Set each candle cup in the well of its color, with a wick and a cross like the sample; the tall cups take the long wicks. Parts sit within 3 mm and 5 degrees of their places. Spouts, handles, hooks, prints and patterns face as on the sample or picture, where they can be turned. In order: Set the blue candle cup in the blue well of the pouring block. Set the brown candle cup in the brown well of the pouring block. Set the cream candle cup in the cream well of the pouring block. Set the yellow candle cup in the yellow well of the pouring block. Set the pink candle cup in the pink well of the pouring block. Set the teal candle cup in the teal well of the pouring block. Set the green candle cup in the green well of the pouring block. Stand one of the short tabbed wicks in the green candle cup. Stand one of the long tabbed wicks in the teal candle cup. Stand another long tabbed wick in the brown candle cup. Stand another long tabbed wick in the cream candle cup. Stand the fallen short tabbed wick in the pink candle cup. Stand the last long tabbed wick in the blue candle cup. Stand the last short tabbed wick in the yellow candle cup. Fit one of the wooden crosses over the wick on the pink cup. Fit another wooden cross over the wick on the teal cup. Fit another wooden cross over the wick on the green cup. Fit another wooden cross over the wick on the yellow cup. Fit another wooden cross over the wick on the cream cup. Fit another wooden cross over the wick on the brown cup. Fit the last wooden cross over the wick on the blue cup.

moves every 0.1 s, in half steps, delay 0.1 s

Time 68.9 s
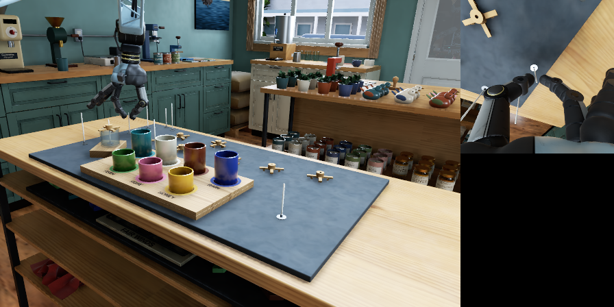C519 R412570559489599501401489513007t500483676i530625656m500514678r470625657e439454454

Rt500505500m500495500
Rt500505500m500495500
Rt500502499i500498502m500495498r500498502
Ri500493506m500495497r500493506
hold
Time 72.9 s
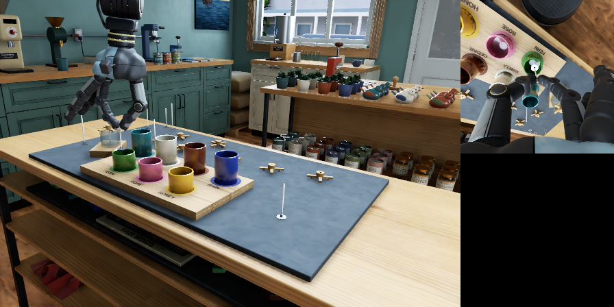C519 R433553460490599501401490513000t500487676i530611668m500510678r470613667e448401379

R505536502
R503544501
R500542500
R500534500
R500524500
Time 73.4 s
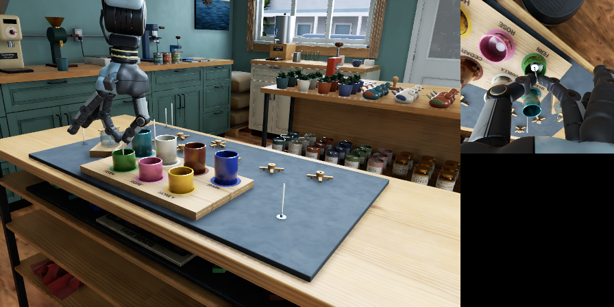C519 R434562461490599501401489513000t500487676i530611668m500510678r470613667e452406384

R499516498
hold
R500502500
hold
hold
Rt500502499m500498499r500503498
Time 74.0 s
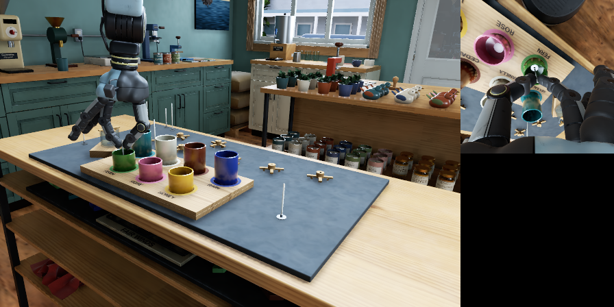C519 R434565461490599501401490513000t500487676i530611668m500510678r470613667e453407387

R500502500t500501500m500499500r500501499
Rt500499500m500501500r500499500
Rr500499501
R500498500t500499500m500501500
R500496500t500498500m500501500
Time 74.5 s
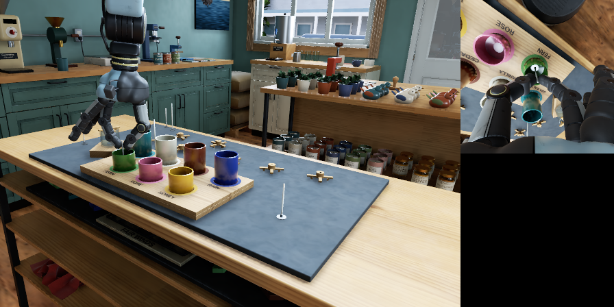C519 R434566461490599501401490513002t500486676i530611668m500511679r470613666e453407387

R500488500t500496500m500503500
R498478501t500493500i500504497m500507500r500503497
R497460502t500491500i500509493m500510500r500507494
R492450509t500491500i500511492m500509500r500509492
R475452533t500494500i500509493r500508493
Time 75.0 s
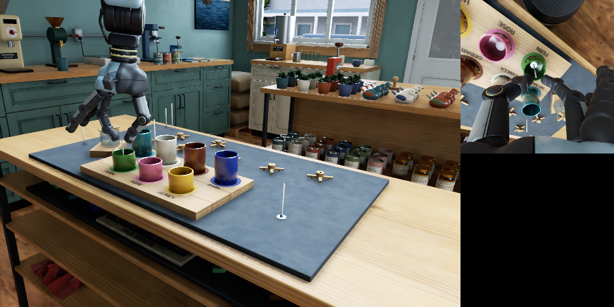C519 R433559461490599502401490513017t500479676i530616664m500519678r470617663e451405384

R456466557i500506495r500505496
R442482576r500503497
R436492582r500502499
R435496585
R435496585
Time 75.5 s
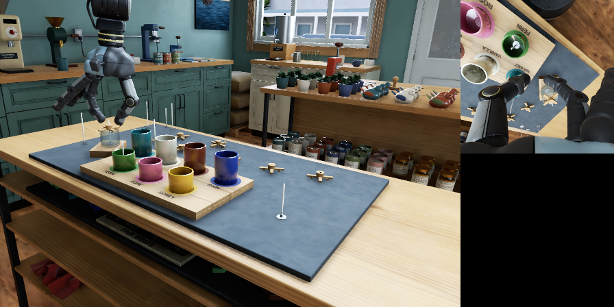C519 R421553477490599501401490513025t500474676i530624657m500523679r470625657e446404393

R433496584
R433494584
R433496584e484526569
R435496585
R435496585
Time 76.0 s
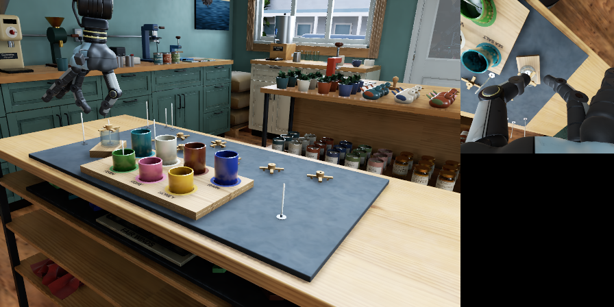C519 R404552499490599501401490513026t500474676i530624657m500523679r470625657e442410412

R434496583
R437496579
R443498574
R453504559
R464510546
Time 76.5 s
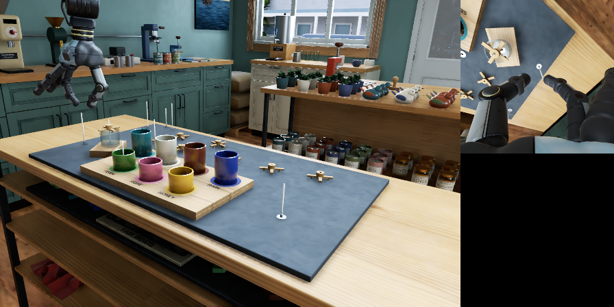C519 R388551519489599501401489513026t500474676i530624657m500523679r470625657e435418429

R478514526
R489514513
R498508504
hold
hold
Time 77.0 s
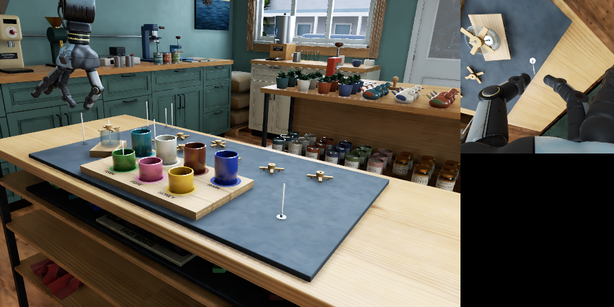C519 R384554525489599501401489513026t500474676i530624657m500523679r470625657e432422436

hold
hold
R501510497502498499500t500504500m500495500
R502522496t500506500m500494500
R502534496m500494500
R502538499t500506500m500494500
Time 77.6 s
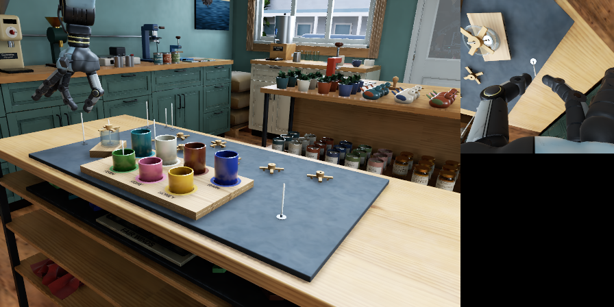C519 R384557524490599502401490512018t500478676i530624657m500519679r470625657e432422437

R502532499t500506500m500494500
R502522499t500506500m500494500
Rt500506500m500494500
R500504500t500506500m500494500
Rt500506500
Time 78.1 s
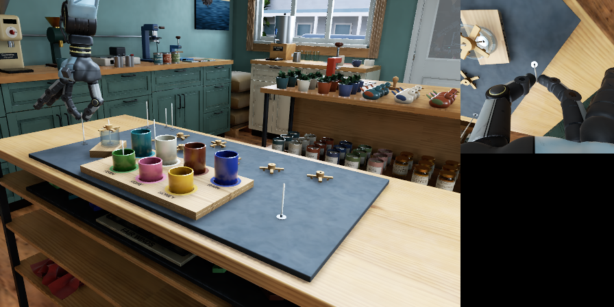C519 R385563524490599502401490512002t500486676i530624657m500511679r470625657e433426439

Rt500502499m500496498
Rt500502498i500496503m500493496r500497503
Ri500494505r500495504
Ri500493506m500494497r500494505
Ri500492506m500496498r500495504
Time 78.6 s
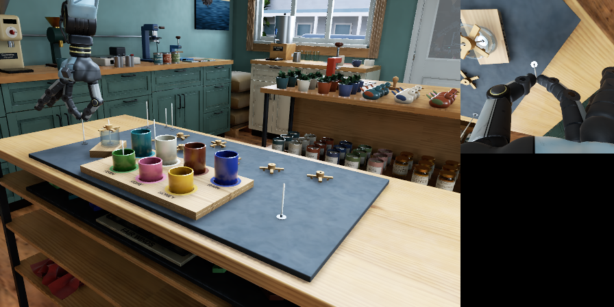C519 R385563524490599502401490512000t500486676i530620661m500509678r470621660e433426439

R500498500r500494505
R500488500
R502472499t500503499i500497502r500496503
R502446496500498500500r500499500
R508424493
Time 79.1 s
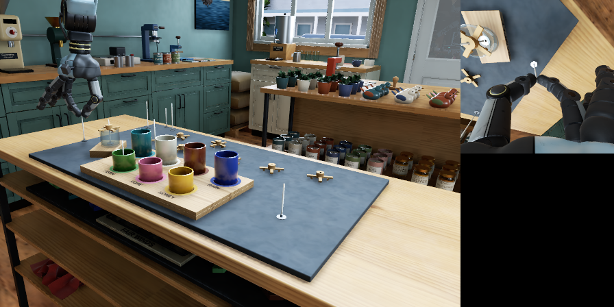C519 R385560524490599502401490512000t500486676i530612666m500509678r470614666e433424438

R520406486500496500500i500498501r500498501
R534402479498496501500
R554412465498496501500
R569430456498496501500
R582454447498494501500e539472423
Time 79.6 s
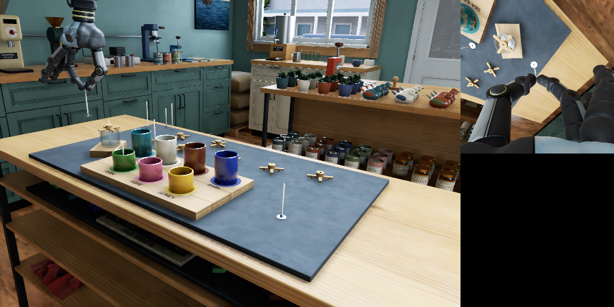C519 R393537518490599502401490509000t500487676i530610668m500509678r470612667e434413424

R591472442498494501500e543480425
R595490437498496501500e542486428
R595498437498496501500
R595502437498496501500
R594504438498496501500
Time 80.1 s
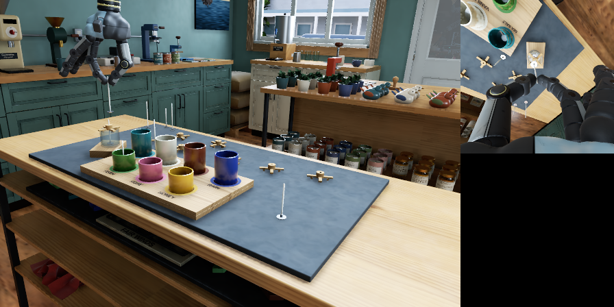C519 R416532503489599501401489504000t500487676i530610668m500509678r470612667e444408405

R590506440499496498500
R583512444499496498500
R566522458500496500500
R547532469498496501500
R525532484
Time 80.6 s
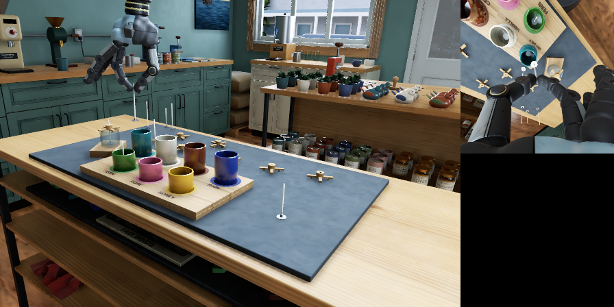C519 R436535489488599501401488501000t500487676i530610668m500509678r470612667e451407390

R510524494
R502512499
hold
hold
hold
hold
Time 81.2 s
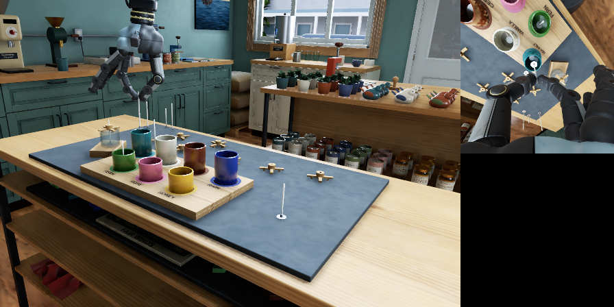C519 R439540488489599500401489500000t500487676i530610668m500509678r470612667e454409391

R502510499
R503522501
R503540501
R501552502
R500556500
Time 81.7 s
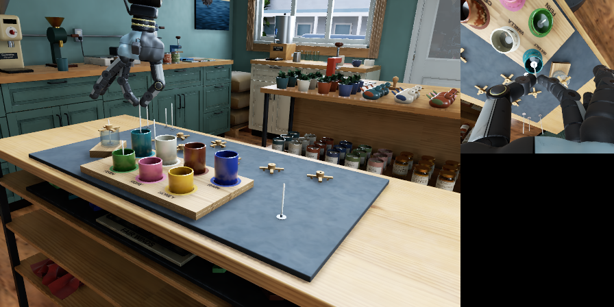C519 R439546488489599500401489500000t500487676i530610668m500509678r470612667e455411392

R500552500
R500542500
R501532497
R499522498
R499516498
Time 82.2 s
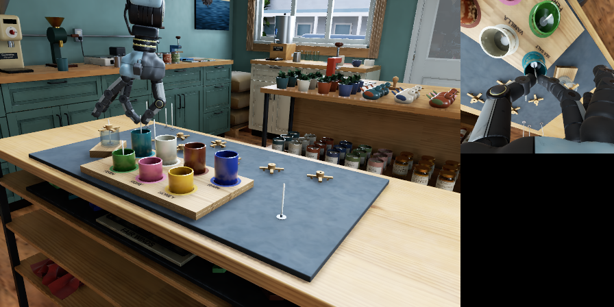C519 R439557488489599500401489500000t500487676i530610668m500509678r470612667e459416398

R500508500
hold
hold
R500500500m500497499r500499501
R500502500t500501500m500499500r500499500
Rt500499500m500501500r500500499
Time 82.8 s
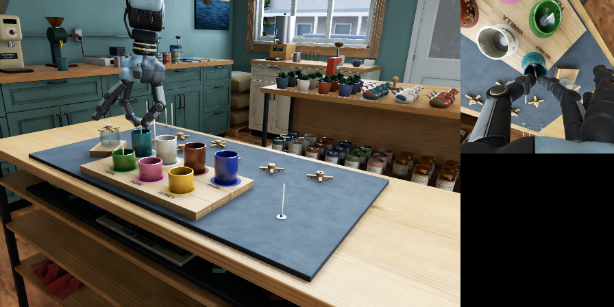C519 R439558488489599500401489500000t500487676i530610668m500509678r470612667e459417399

Rr500501499
Rt500499500m500501500
R500496500t500498500r500501500
R500486500t500496500m500503500
R501474502t500493500i500505497m500508500r500504498
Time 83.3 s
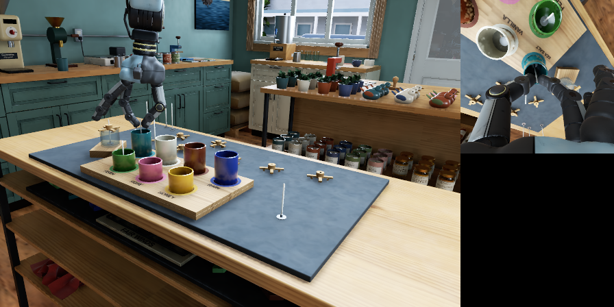C519 R439558488489599500401489500003t500485676i530610668m500511678r470612666e459417399

R498458508t500491500i500510493m500511500r500508494
R496448521t500491500i500511492m500510500r500509493e491488492
R490458552t500495500i500509493r500507494e495504519
R487476583i500506495r500505496e497524552
R482494607500500500500r500503497e496538578
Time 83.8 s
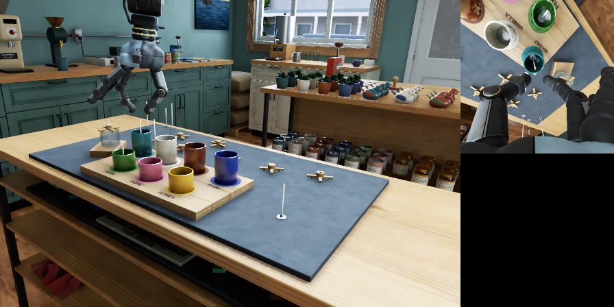C519 R439548493489599500401489500024t500475676i530621660m500522678r470621660e457415398

R480502615e494546586
R480504615i500501499e490550588
R483506616e486552588
R481504616r500503497e480554587
R480504615r500503497e475556585
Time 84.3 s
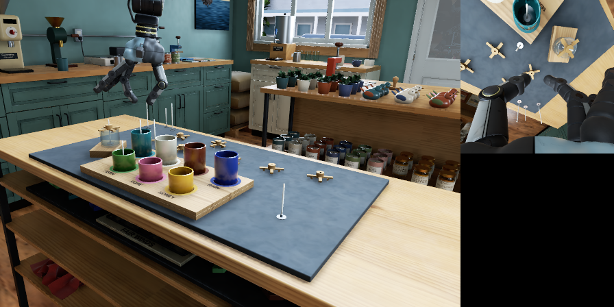C519 R434548521488599499401488500026t500475676i530624657m500523678r470620661e456427419

R480504615r500503497e470558586
R481504616502500496500r500503497e466562586
R481504616r500503497e459564585
R482506614r500503497
R482506611
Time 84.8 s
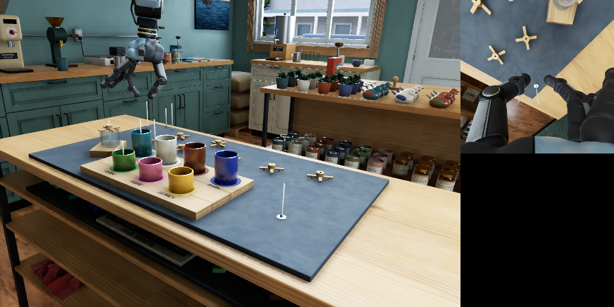C519 R429549550489599499401489500026t500475676i530624657m500523678r470617664e448443442

R484506606r500505496
R486510588
R488514569
R493516541r500505496
R498516522r500504496
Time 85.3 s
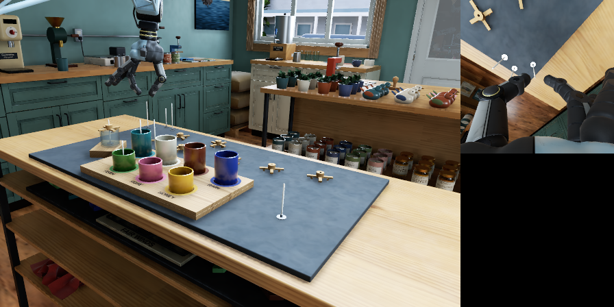C519 R425552574489599499401489500026t500475676i530624657m500523678r470620661e434462461

hold
Rr500504496
R500500500
hold
hold
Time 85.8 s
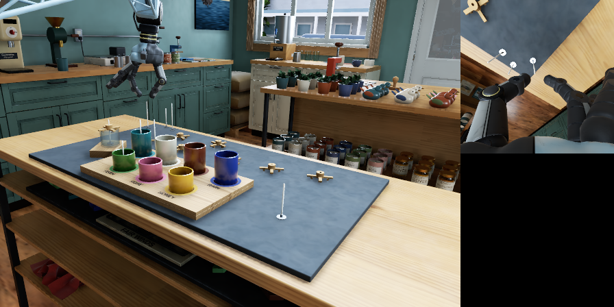C519 R425554577490599500401490500026t500475676i530624657m500523678r470621660e432465463

R501510497t500504500m500496500r500504497
R501520497t500505500m500494500
R502534499501498502500t500505500
R503538501t500505500m500494500
R502534499t500505500m500494500
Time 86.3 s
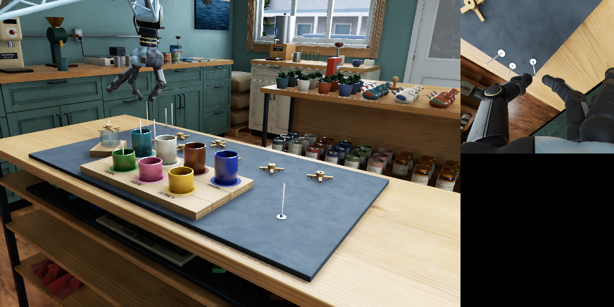C519 R425558577489599500401489500017t500479676i530624657m500519679r470624657e433467463

R502522499t500505500m500494500
R500510500t500505500m500494500
Rt500505500m500494500
Rt500505500m500494500
Rt500505500m500496499
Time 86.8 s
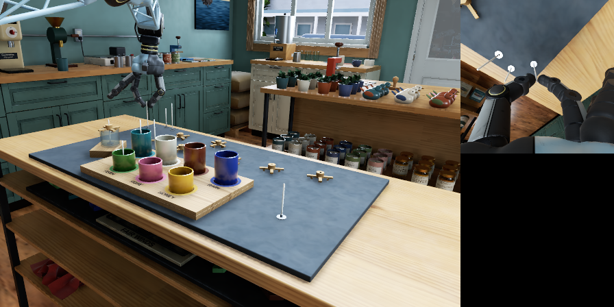C519 R426563577489599500401489499002t500485676i530624657m500511679r470625657e433469464

Rt500502499i500499501m500495498r500499501
Rt500502498i500494505m500494496r500495505
Ri500493506m500494497r500493506
Ri500492506
R500498500i500493506m500496498
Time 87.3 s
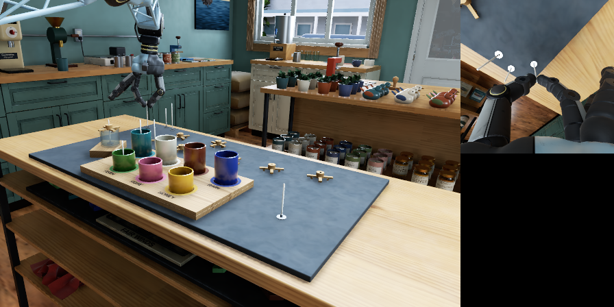C519 R425563577489599500401489499000t500486676i530619662m500509678r470618663e433469464

R500486500i500493505
R502472495
R512458473t500503499i500498501r500502498
R523452448i500499501
R538458421
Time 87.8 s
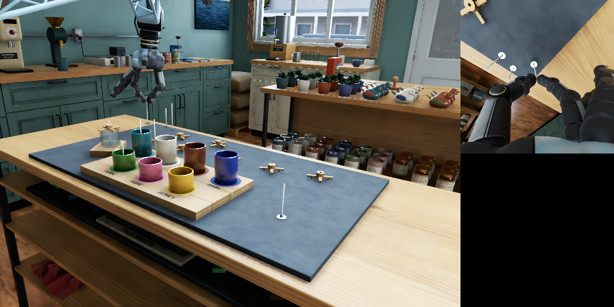C519 R427557574489599501401489499000t500486676i530611667m500509678r470613667e435465462

R544468404
R547476393
R549478392498502501500
R547480393i500501499
R547480393
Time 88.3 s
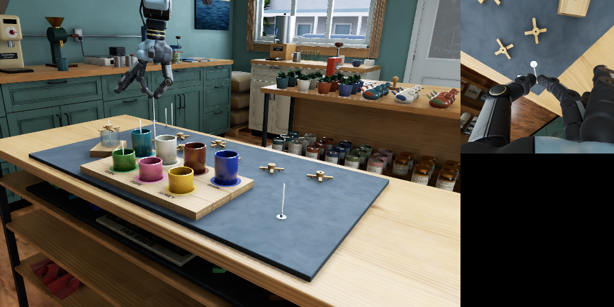C519 R438550549490599501401490500000t500486676i530611668m500509678r470611668e450446441

R547480393
R547478393i500499500
R547480393
R547480393
R548480395
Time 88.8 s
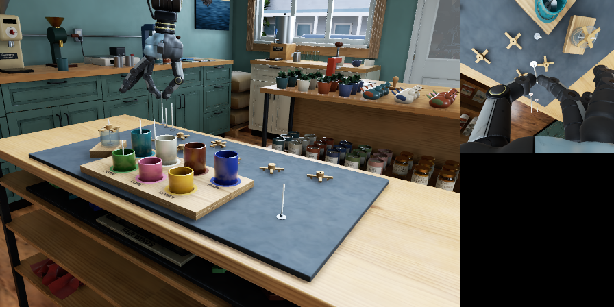C519 R450545522490599501401490500000t500486676i530610668m500509678r470611668e459430418

R548478395
R548480395
R547480393
R548480395
R548480395
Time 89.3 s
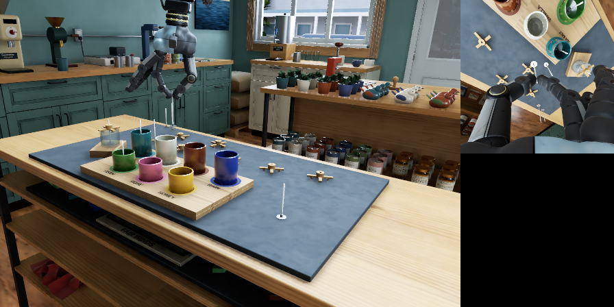C519 R462540495490599501401490500000t500486676i530610668m500509678r470611668e463419394

R547480396
R547480396
R546482398
R543488405
R535504420
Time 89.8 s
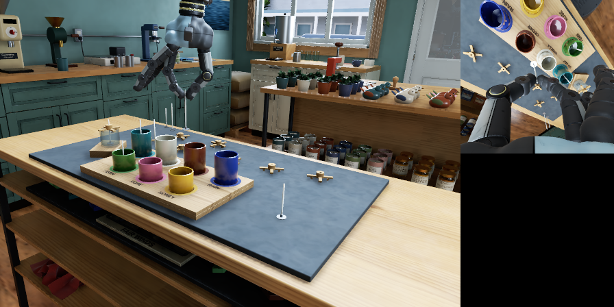C519 R473535468490599501401490500000t500486676i530610668m500509678r470611668e460410371

R525520442
R515526469
R507522487
R501512497497500499500
hold
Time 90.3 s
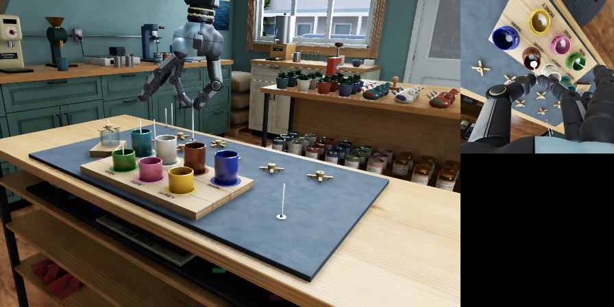C519 R478539457490599501401490500000t500486676i530610668m500509678r470611668e460409362

R500500500
hold
hold
hold
R503510501
R504522500
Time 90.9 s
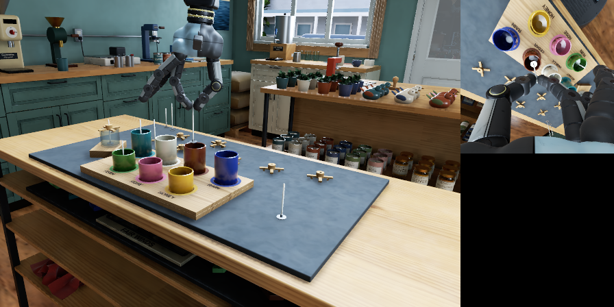C519 R478539457490599500401490500000t500486676i530610668m500509678r470611668e460409363

R504542500
R503554501
R500558500
R498554501
R499544498
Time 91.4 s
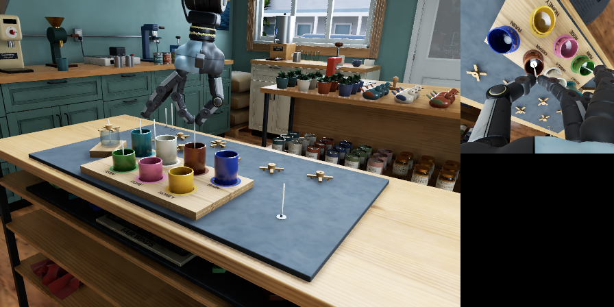C519 R479550458490599500401490500000t500486676i530610668m500509678r470611668e465414366

R499534498
R500524500
R500516500
R500508500
hold
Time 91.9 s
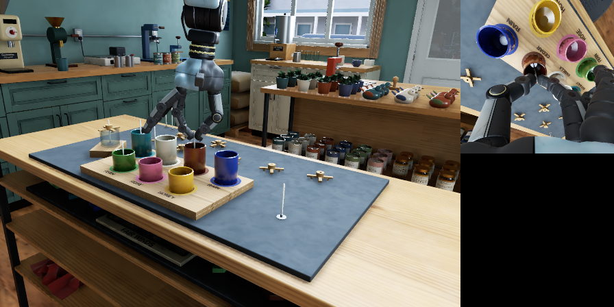C519 R479558458490599500401490500000t500486676i530610668m500509678r470611668e468418369

hold
R500500500m500497499r500505497
R500502500t500501500m500499500r500502499
Rt500499500m500501500r500499500
hold
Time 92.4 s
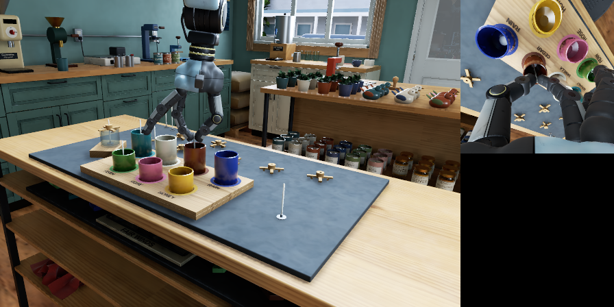C519 R479559457490599500401490500000t500486676i530610668m500510678r470613667e469418369

Rt500499500m500501500r500497502
R500496500t500498500r500501500
R500488500t500496500m500503500
R500474500t500493500i500505497m500508500r500504497
R498448505t500490500i500509494m500511500r500508494
R495428516i500511492m500510500r500509493
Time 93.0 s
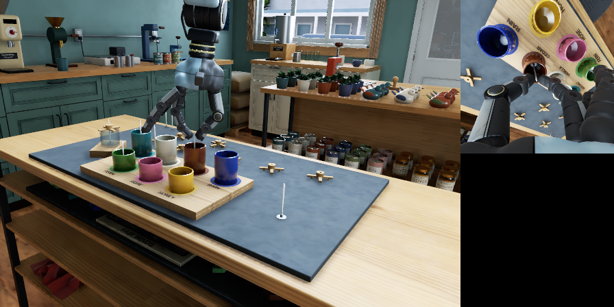C519 R479557457490599500401490500008t500482676i530611667m500513678r470612667e468417368

R485430543t500495500i500509493r500509492
R479446572i500506495r500506495
R472470596r500504496
R470488606i500502498r500505496e512528574
R467502608
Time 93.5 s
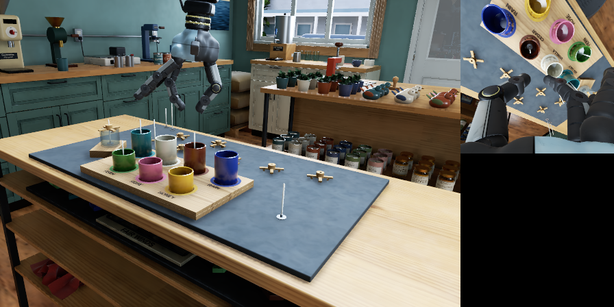C519 R475542471490599500401490500025t500474676i530623658m500523678r470621660e463413374

R468506610
R468508610
R467508608
R467510608
R467510608
